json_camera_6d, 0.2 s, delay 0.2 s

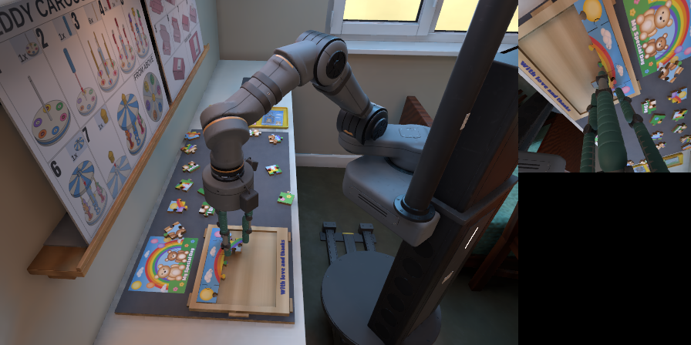R -62 155 755, -1 79 61, -97 14 -19, 46. Base. Camera 633, 1 -79 -61
{"arm": {"position": [-0.062, 0.155, 0.755], "rotation": [0.240, 0.595, -0.767, -0.971, 0.142, -0.193], "gripper": 0.046}, "base": [0.000, 0.000, 0.000]}

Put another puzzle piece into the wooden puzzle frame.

{"arm": {"position": [-0.062, 0.157, 0.756], "rotation": [0.242, 0.596, -0.766, -0.970, 0.145, -0.194], "gripper": 0.036}, "base": [0.000, 0.000, 0.000]}
